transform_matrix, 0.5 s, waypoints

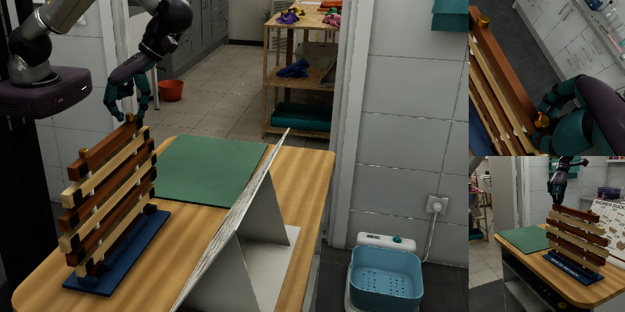R 499 -250 299, 0 0 -100, -86 -52 0, 28, tips 15 25 124, 24 70 125, 6 68 125, -10 40 61, -22 40 55. Base. Camera 1010 -1160 689, -26 86 -44, 96 28 0
matrix: 0.518 -0.856 -0.003 0.499 -0.856 -0.518 0.000 -0.250 -0.001 0.003 -1.000 0.299; gripper: 0.028; thumb: 0.015 0.025 0.124; index: 0.024 0.070 0.125; middle: 0.006 0.068 0.125; ring: -0.010 0.040 0.061; little: -0.022 0.040 0.055
base: 0.000 0.000 0.000

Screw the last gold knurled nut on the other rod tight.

matrix: 0.898 -0.440 0.000 0.497 -0.440 -0.898 -0.001 -0.251 0.000 0.001 -1.000 0.312; gripper: 0.029; thumb: 0.015 0.024 0.124; index: 0.024 0.069 0.126; middle: 0.006 0.069 0.125; ring: -0.010 0.040 0.066; little: -0.022 0.040 0.059
